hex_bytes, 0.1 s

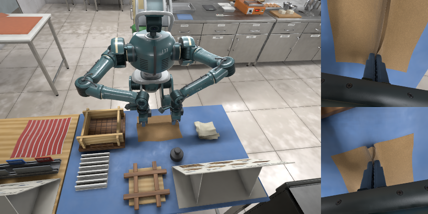R -66 826 643, -1 100 0, -9 0 100, 2. L 113 827 664, 0 100 0, -9 0 100, 2. Base. Camera 862, 3 72 69, 100 -4 0

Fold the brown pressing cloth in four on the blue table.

7FB87E72D800800800FFF7FD889720800800800FD6800800800
